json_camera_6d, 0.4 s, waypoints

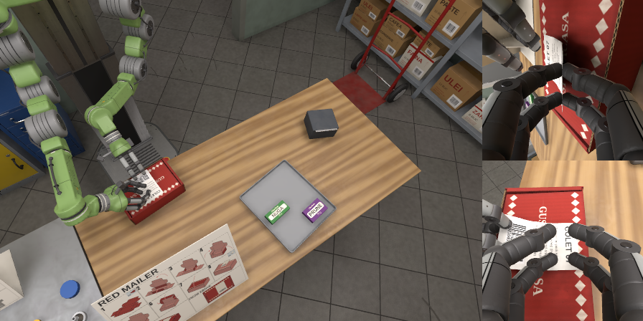R -357 117 1091, 56 -12 82, 63 70 -34, 11, tips 18 -14 146, 18 14 147, -18 14 147, -18 -14 147. L -393 52 1144, 51 84 21, -38 0 92, 0, tips 18 5 146, 18 -6 146, -18 -6 147, -18 6 146. Base. Camera 2009, 4 -47 -88
{"right": {"position": [-0.357, 0.117, 1.091], "rotation": [0.530, -0.706, -0.470, 0.633, 0.698, -0.336], "gripper": 0.011, "thumb": [0.018, -0.014, 0.146], "index": [0.018, 0.014, 0.147], "middle": [-0.018, 0.014, 0.147], "ring": [-0.018, -0.014, 0.147]}, "left": {"position": [-0.393, 0.052, 1.144], "rotation": [-0.774, 0.548, -0.318, -0.381, -0.002, 0.924], "gripper": 0.000, "thumb": [0.018, 0.005, 0.146], "index": [0.018, -0.006, 0.146], "middle": [-0.018, -0.006, 0.147], "ring": [-0.018, 0.006, 0.146]}, "base": [0.000, 0.000, 0.000]}

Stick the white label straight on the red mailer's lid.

{"right": {"position": [-0.338, 0.112, 1.121], "rotation": [0.529, -0.706, -0.471, 0.631, 0.698, -0.337], "gripper": 0.012, "thumb": [0.018, -0.014, 0.146], "index": [0.018, 0.014, 0.147], "middle": [-0.018, 0.014, 0.147], "ring": [-0.018, -0.014, 0.147]}, "left": {"position": [-0.394, 0.054, 1.146], "rotation": [-0.774, 0.548, -0.318, -0.394, -0.022, 0.919], "gripper": 0.000, "thumb": [0.018, -0.006, 0.141], "index": [0.018, 0.009, 0.138], "middle": [-0.018, 0.012, 0.138], "ring": [-0.018, -0.008, 0.139]}, "base": [0.000, 0.000, 0.000]}
